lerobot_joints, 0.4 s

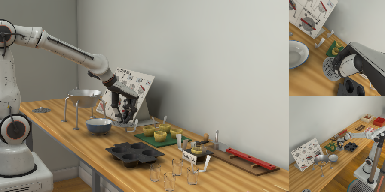R joints -1 -11 125 -5 33 -13, 554 39 117, 0 0 -100, 100 7 0, 1, tips 22 54 176, 33 76 178, 9 76 178, -14 60 80, -31 59 73. Torso joints 388. Base. Camera -200 -1496 576, 48 85 -20, 87 -49 2
{"j1.pos": -1.4, "j2.pos": -10.7, "j3.pos": 125.3, "j4.pos": -5.5, "j5.pos": 32.9, "j6.pos": -13.0, "grip.pos": 1, "thumb_x.pos": 22.0, "thumb_y.pos": 54.1, "thumb_z.pos": 176.2, "index_x.pos": 33.3, "index_y.pos": 76.2, "index_z.pos": 178.0, "middle_x.pos": 8.6, "middle_y.pos": 76.3, "middle_z.pos": 178.3, "ring_x.pos": -14.1, "ring_y.pos": 59.8, "ring_z.pos": 80.5, "little_x.pos": -31.2, "little_y.pos": 59.2, "little_z.pos": 72.7, "t1.pos": 388.1, "forward.pos": 0.0, "left.pos": 0.0, "turn_left.pos": 0.0}

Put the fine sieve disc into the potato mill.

{"j1.pos": -6.2, "j2.pos": -12.5, "j3.pos": 122.6, "j4.pos": -12.7, "j5.pos": 38.0, "j6.pos": -5.5, "grip.pos": 0, "thumb_x.pos": 21.1, "thumb_y.pos": 60.5, "thumb_z.pos": 174.2, "index_x.pos": 33.3, "index_y.pos": 74.6, "index_z.pos": 176.8, "middle_x.pos": 8.3, "middle_y.pos": 71.7, "middle_z.pos": 176.4, "ring_x.pos": -14.2, "ring_y.pos": 59.9, "ring_z.pos": 80.4, "little_x.pos": -30.8, "little_y.pos": 59.3, "little_z.pos": 72.2, "t1.pos": 388.2, "forward.pos": 0.0, "left.pos": 0.0, "turn_left.pos": 0.0}
